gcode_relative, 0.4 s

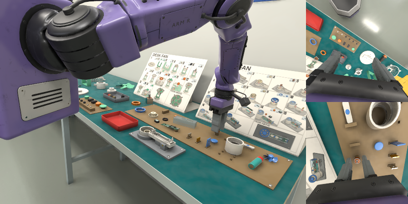R 540 -457 32, 0 -1 -100, -93 38 0, 32. L 510 280 329, 0 0 -100, 0 100 0, 94. Base. Camera -196 -498 342, 87 38 -31, 42 -90 6

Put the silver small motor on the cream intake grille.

T1 G91 G1 X0.1 Y0.0 Z2.2 A0.0 B0.0 C0.0 S7.6
